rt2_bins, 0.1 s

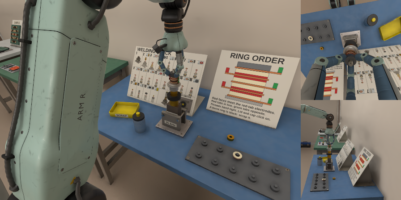R 482 51 277, 0 0 -100, 62 79 0, 24, tips 0 -21 145, 17 10 146, -17 10 146. Base. Camera -42 -220 559, 66 50 -57, 55 -83 -8

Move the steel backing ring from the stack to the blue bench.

0 128 128 130 128 128 128 237 128 128 128 128 128 128 128 128 128 128 128 128
